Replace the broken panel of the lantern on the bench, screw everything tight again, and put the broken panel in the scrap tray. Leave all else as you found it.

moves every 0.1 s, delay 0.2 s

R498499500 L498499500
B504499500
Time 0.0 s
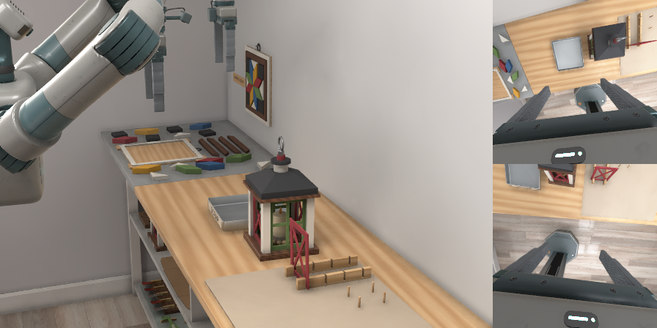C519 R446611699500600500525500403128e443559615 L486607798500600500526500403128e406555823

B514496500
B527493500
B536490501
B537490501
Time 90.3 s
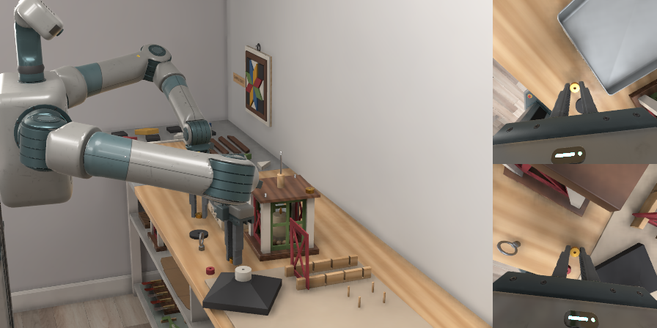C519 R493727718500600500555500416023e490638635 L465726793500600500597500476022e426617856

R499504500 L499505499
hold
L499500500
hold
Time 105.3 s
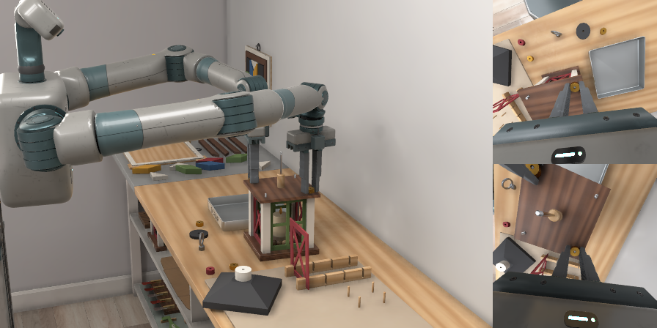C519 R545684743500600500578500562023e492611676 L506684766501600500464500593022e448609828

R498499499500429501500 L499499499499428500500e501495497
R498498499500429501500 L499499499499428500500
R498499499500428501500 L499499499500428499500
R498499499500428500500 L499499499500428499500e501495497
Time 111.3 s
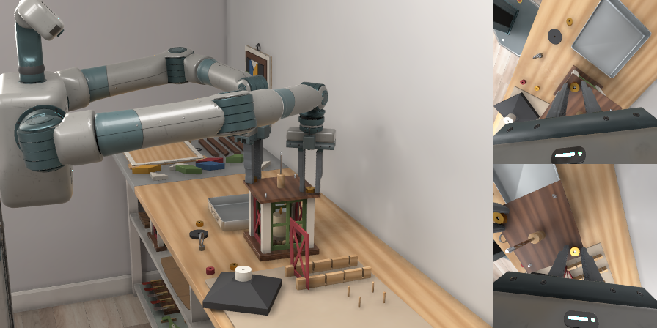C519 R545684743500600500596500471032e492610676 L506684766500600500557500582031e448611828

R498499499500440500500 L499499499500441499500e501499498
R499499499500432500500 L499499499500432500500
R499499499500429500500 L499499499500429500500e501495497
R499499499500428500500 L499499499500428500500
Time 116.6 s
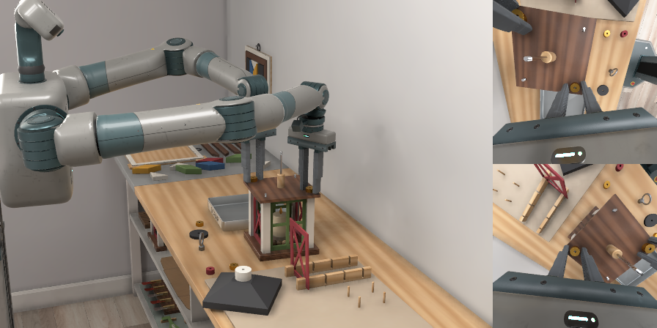C519 R545684743499600500439500579032e492614676 L506684766500600500406500466032e448605827

R498499499499572500500 L499499499500572500500e502508499
R498499500499572500500 L499499500500572500500
R499499500500572500500 L499499500500571500500
R499499499500572499500 L498499500500571500500
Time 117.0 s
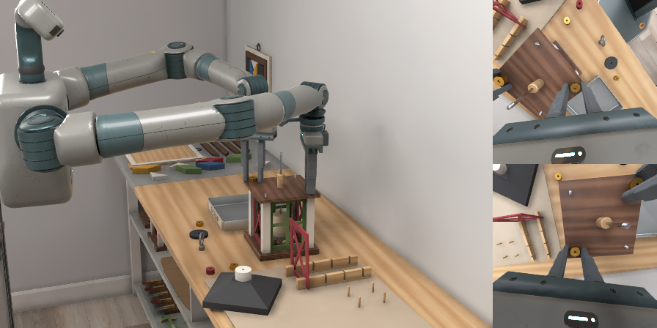C519 R545684743499600500517500599032e492613676 L506684766500600500412500547032e448607828

R499499499500572499500e499496505 L498500499501571500500e502508499
R499499499500572499500 L499499499500572499500
R498498499500571500500 L499499499500572500500
R498499499500571500500 L499499500500572500500e501505499
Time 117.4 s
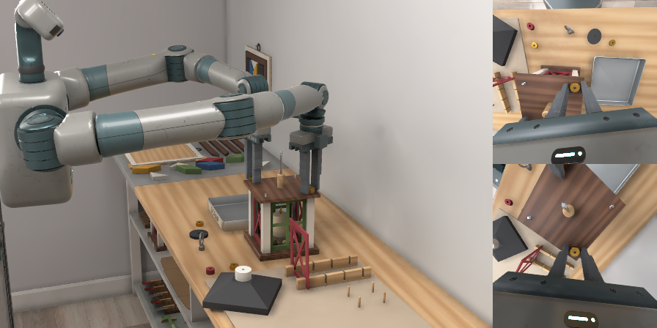C519 R545684743500600500584500554032e492611676 L506684766500600500474500597032e448610828

R498499500500566500500 L499499500500567500500
R499499500500541500500 L499499499500541500500
R499498499500509500468 L499499499500508500468
R498498499500473500500 L499499500500472500500
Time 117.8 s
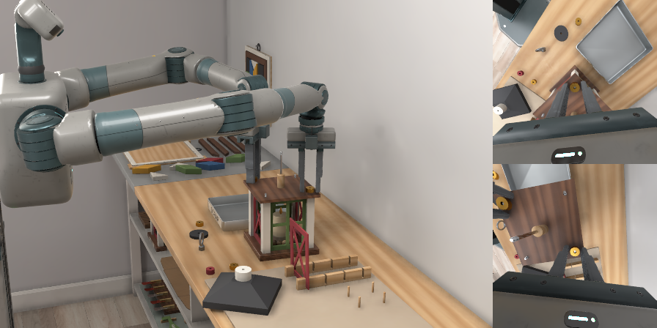C519 R545684743500600500597500478032e492610676 L506684766500600500552500585032e448611828

R498499499500448500500 L499499500500448499500e501497498
R498499499500434500500 L499499500500435499500
R499499499500430500500 L499499500500430500500
R499499499500429500500 L499499499500429500500e501496497
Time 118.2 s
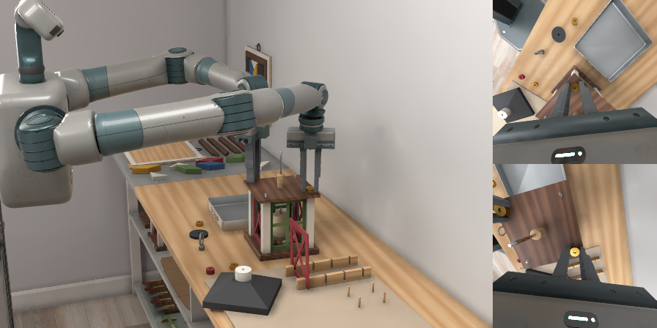C519 R545684743500600500600500506022e492610676 L506684766500600500525500597023e448610828

R499499499500429500500 L499499499500428500500
R499499499500428500500 L499499499500428500500
R499499499500428500500 L499499499500428500500e501496497
R499499499500428500500 L499499499500428499500
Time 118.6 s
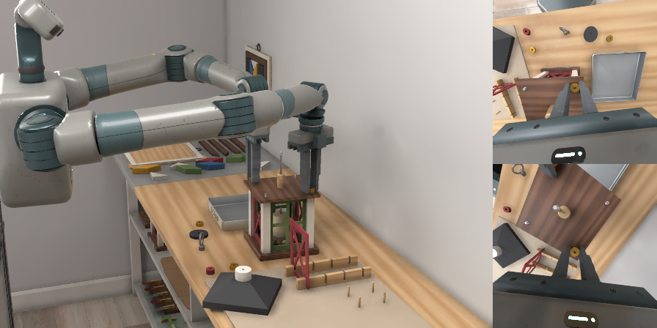C519 R545684743500600500564500577022e492612676 L506684766500600500446500584023e448609828

R499499499500428500500 L499499499500428499500e500491497
R499499499500428500500 L499499499500428499500
R499499499500428500500 L499499499500429499500
R499499499500428500500 L499499499500429499500e500493497
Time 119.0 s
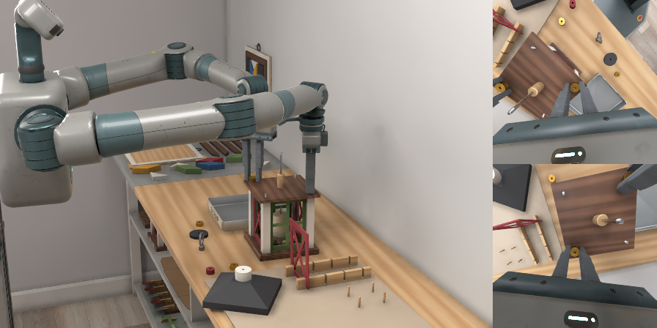C519 R545684743500600500486500599022e492613675 L506684766500600500401500517023e448606827

R499499499500428500500 L499499499500429499500
R499499500500429500500 L499499499500428499500
R499498500500429501500 L499498499500428499500e500493497
R499498500500428500500 L499498499500428499500
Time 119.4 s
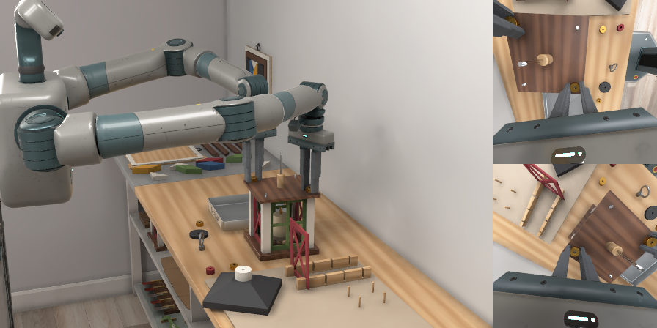C519 R545684743500600500417500556022e493614675 L506684766500600500421500439023e448604827

R499498500500428500500 L500498499500428499500e501491495
R498498499500428500500 L499498499500428499500
R498498499500428501500 L500498499500428499500e500489495
R498498499500428501500 L500498500500429499500
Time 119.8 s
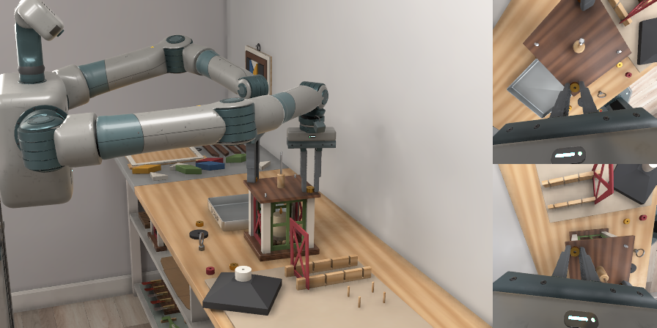C519 R545684743500600500403500477022e493615675 L506684766500600500491500400023e448601826

R498498499500428501500 L499498500500429499500e500488494
R498498499500428501500 L499498500500428499500
R498497499500428500500 L499497500500428499500
R498497499500429500500 L499497500500428499500e501488492
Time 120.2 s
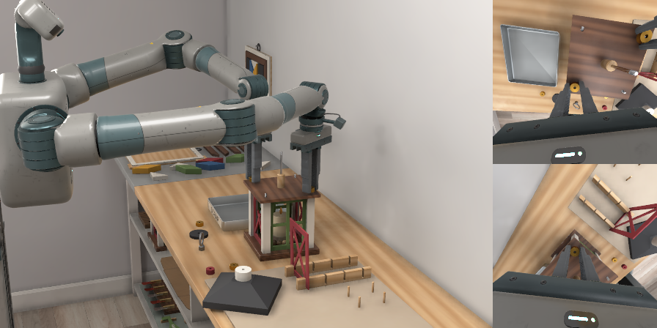C519 R545684743500600500460500408022e493616675 L506684766500600500575500433023e447596825

R498497499500429500500 L499497500500428499500
R498497499500428500500 L499497500500428499500e501485490
R498497499500432500500 L499497500500432500500
R498497499500451500500 L499497500500451500500
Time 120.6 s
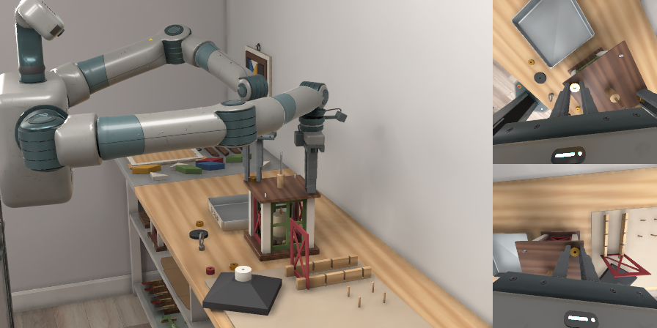C519 R545684743500600500531500405022e493616675 L506684766500600500600500500023e447592823

hold
hold
hold
R498500500500499500500
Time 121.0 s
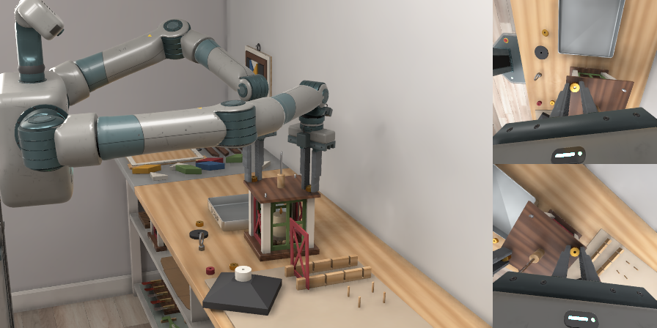C519 R545683743500600500574500433022e493616675 L506684766500600500586500550023e447589821

hold
hold
hold
R498499499500500500510 L498498500500500500510
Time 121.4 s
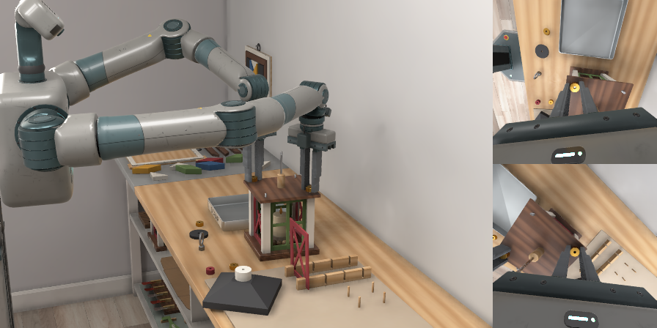C519 R545683743500600500575500434022e493616675 L506684766500600500586500551023e447589821

R498500499500502500509 L498499500501501500509
R498500499500508500500 L498499500501507500500
R499500499500518500500 L499500499500517500500
R499499500500535500500 L499500499500535500500e502510502
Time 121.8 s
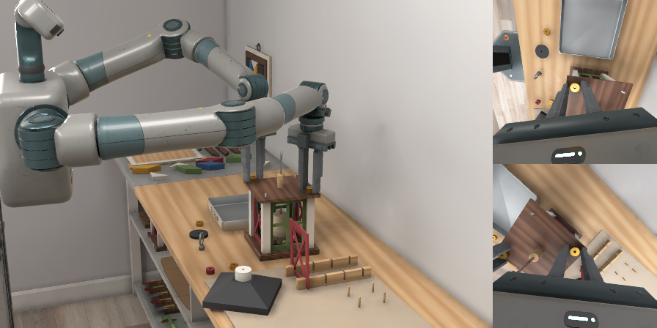C519 R545684743500600500572500431031e493617675 L506683766500600501588500547032e447589821

R499499500500551500500 L499500500500552500500
R498498500500563500500 L499500500500563500500
R498498499499567500500 L499499500500567500500e503516504
R499499499499569500500 L499499499500568500500
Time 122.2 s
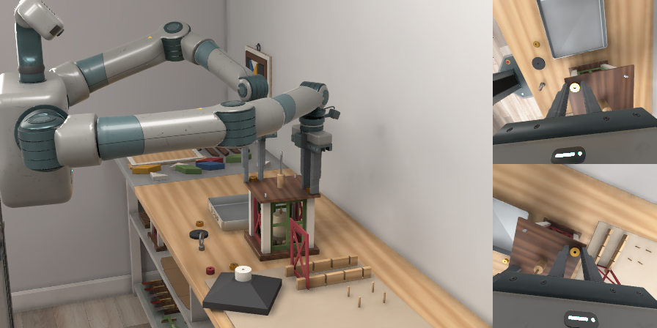C519 R545684743500600500532500405031e493617675 L506684766500600500600500501032e447593823

R499499499500569500500 L499499499501569500500
R499499499500569499500e499497504 L499499500501569500500e502513503
R499499499500569499500 L498499500501569500500
R498499499500569500500 L499499500500569500500
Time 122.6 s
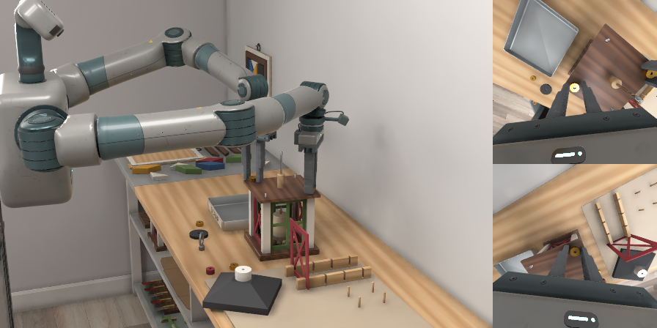C519 R545684743500600500455500411031e493616675 L506684766500600500571500430032e447597825

R498498500500564500500 L498499499500564500500e502512502
R498498500500539500500 L499500500500539500500
R499499500500508500469 L499499500500508500468
R498499499500473500500 L499499500500474500500
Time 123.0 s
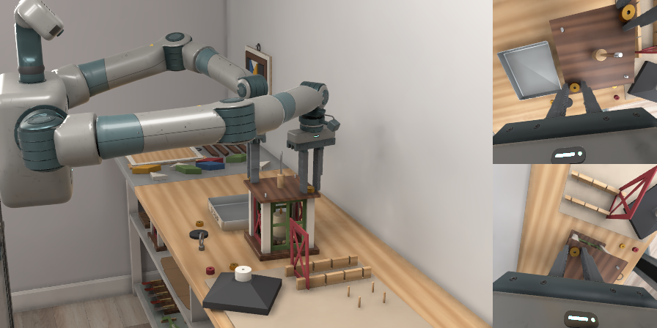C519 R545684743500600500408499462031e493615676 L506684766501600500508500400032e447600826

R499499499500450500500 L499498499500450500500e502494494
R499499499500437500500 L499498499500437500500
R499499499500433500500 L499498499500432500500
R498499499501432500500 L498499500500432500500e501490493
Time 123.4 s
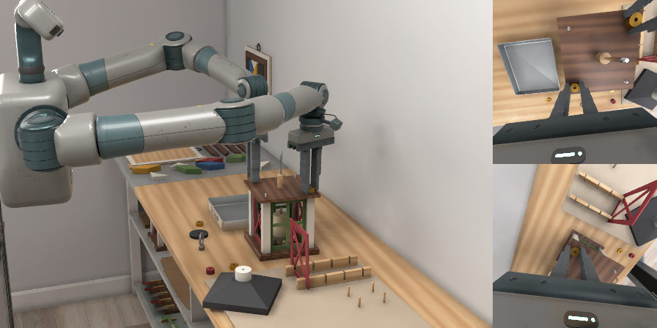C519 R545684743500600500432499427023e493615676 L506683766501600500548500412023e447598825

R498498499501431500500 L499498500500431500500
R498498499500431500500 L499498500500431499500
R498498500500431500500 L499498499500431499500e500489493
R499498500500431500500 L499498500500432499500
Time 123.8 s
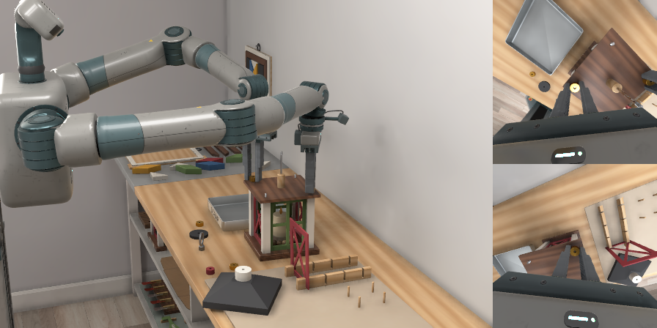C519 R545683743500600500504500400023e493616675 L506683766500600501596500473023e447594823

R499498500500435500500 L499498500499435500500e500488492
R499498500500453500500 L499498499499453500500
hold
hold
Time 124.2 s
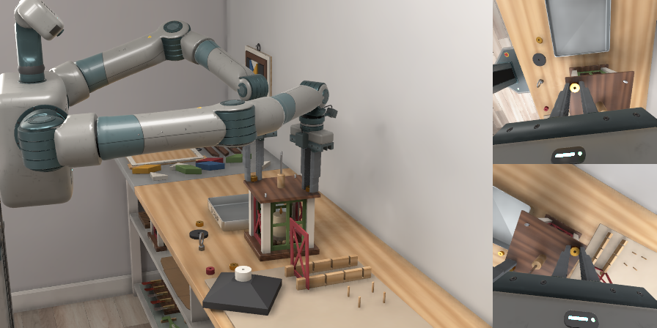C519 R545683743500600500570500428023e493616676 L506683766500600500590500544023e447590821

hold
hold
R496490499 L498491501500501500500
R492482498501502500500 L495483503500502500500
R478477494501507500500 L488480510500506500500
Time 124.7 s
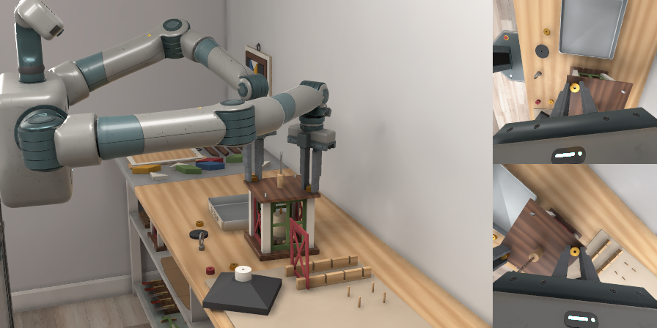C519 R545683743500600499575500434023e493616676 L506683766500600500586500551023e447589821

R461478490500513500500 L478485517500511500500
R446483486500517500500 L469495526500515500500
R436490484500519500500 L463504533500518500500
R431498483500521501500e500494460 L460514537500520500500e474506541
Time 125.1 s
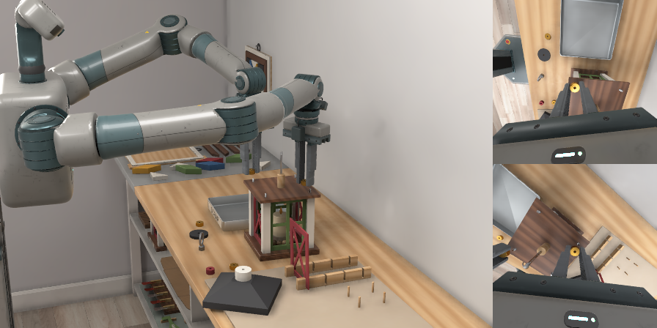C519 R538677741501600500569500427023e493612666 L502678769500600500590500544023e442586828

R430504483500521502500 L458520539500521501500
R430511482500522502500 L458525538500522501500
R432518482500522502500 L459529537501522501500
R434527483500522501500 L460532536501522500500
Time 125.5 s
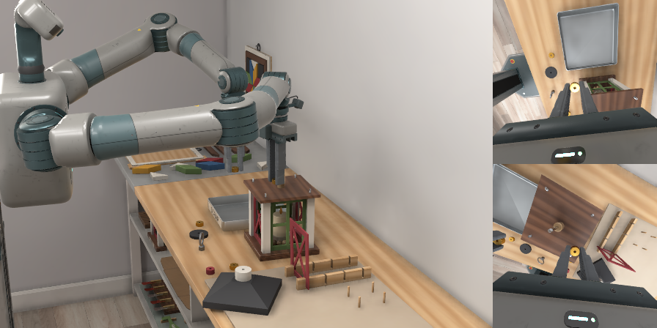C519 R516676736501600500550500414023e493610652 L489683781501600500598499522023e432588842

R438534484500522501500 L461535534501522500500
R443542486500521501500 L463537533500522500500e474523531
R450549488500521501500 L465540531500522501500e476525528
R458556490500521501500 L468543529500522501500e479526524
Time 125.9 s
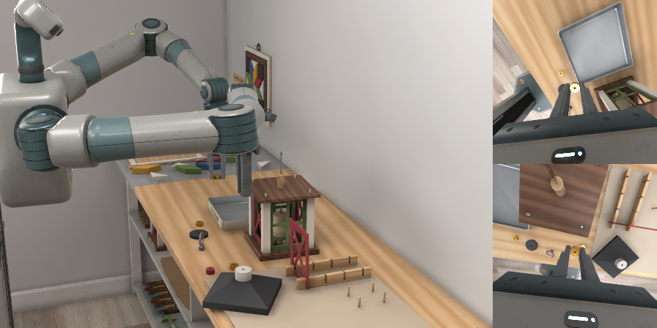C519 R495685731501600500527500404023e493614645 L476694794501600500600499496023e423595854

R465561492500521501500 L470547526500522501500e481537523
R474564493500521501500 L475548522500521500500e483542520
R481565495500521500500e499541502 L479549518500520500500
R488559496500518500500 L486545512501517500500
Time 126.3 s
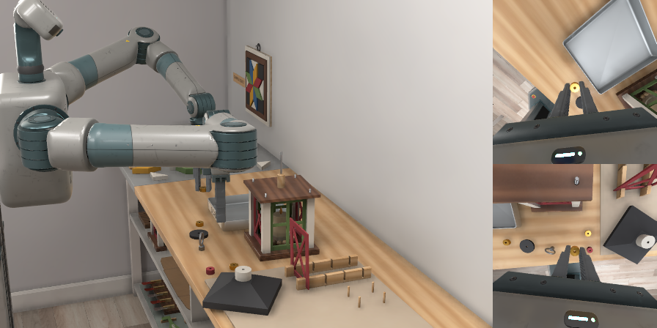C519 R480707727500600500500500400023e493626645 L465711804500600500595500468023e415606863

R493550498501514500500 L491539506501514500500
R497537498501509500500 L495530502
R499526498 L498522500500504499500
R499516499 L499515499
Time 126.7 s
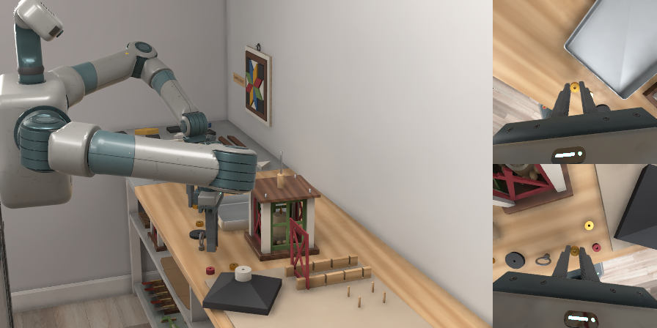C519 R477723727500600500483500402023e492638645 L461724808500600500588500453023e414616865

R499509500 L499510499e501513500
R499505500 L499505499500500500500
hold
hold
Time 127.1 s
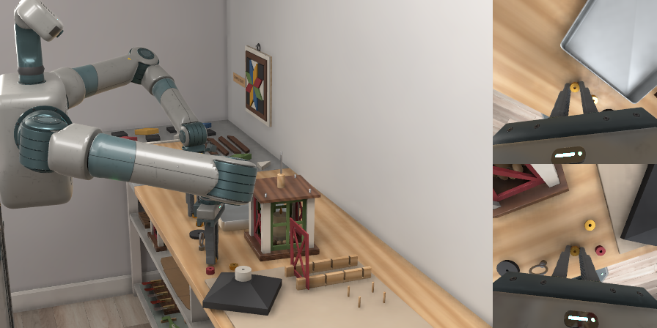C519 R477729727500600500480500402023e492641645 L461729808500600500587500451023e414620865

hold
hold
L499499500500500500514
hold
hold
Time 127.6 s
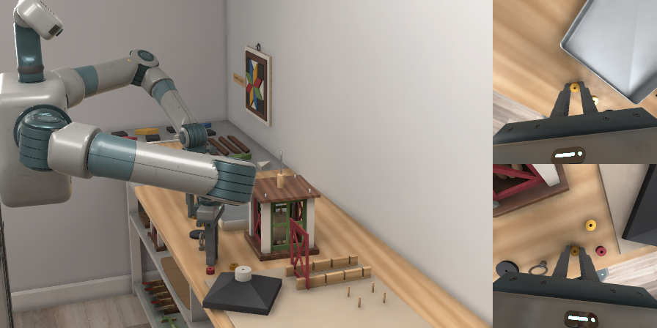C519 R477730727500600500480500402023e492641646 L461730808500600500587500451023e414620865

hold
R500499499500500500515 L500495499
L500487499500502500500
R499493499 L500478499500505500500
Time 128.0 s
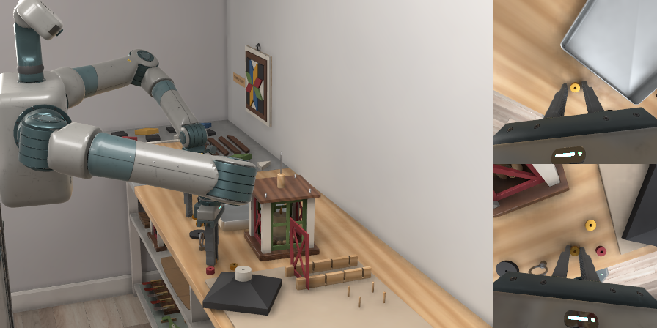C519 R477730727500600500480500402038e492641646 L461730808500600500587500451037e414620865

R499483499 L499471498500511500500
R500468499 L499467498500516500500
R501453500 L500466497500519500500
R504441502 L501465497500520500489
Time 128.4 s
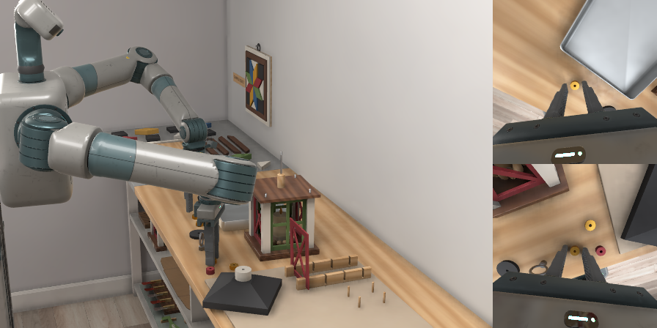C519 R477727727500600500480500402038e492639645 L461723808500600500583500445037e412615866

R507435504 L502465497500521500500e498477498
R510433506500500500503 L503464497501521500500e500479497
R513433508 L504465496501521500500e501479496
R518434510 L504465494500521500500e501482496
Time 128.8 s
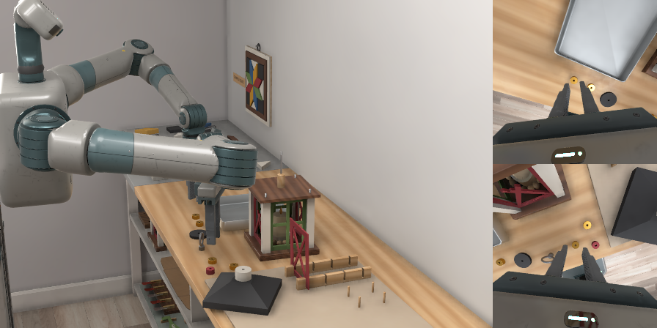C519 R479708728500600501480501402038e493626645 L462712807501600500568499427026e410608866

R521437512 L505466494500521500500
R526439514 L506465493500521500500
R529441517 L507466492500521501500
R533443519 L509466491500521501500
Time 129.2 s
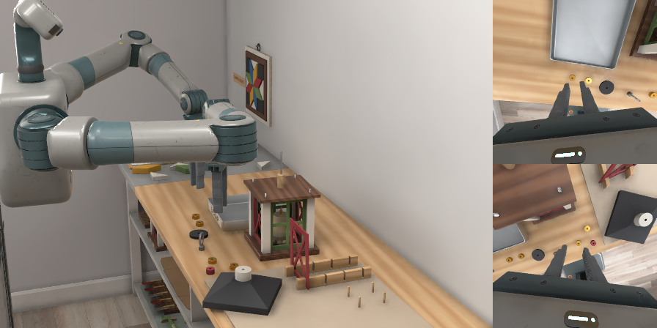C519 R485686731500600501480501402041e493613647 L464700806501600500548500412026e410602865

R537446521e497470525 L510468490500521500500
R541450523 L512468489500521500500
R543455525 L513470488500521500500e511485488
R546460527 L515470487500521500500
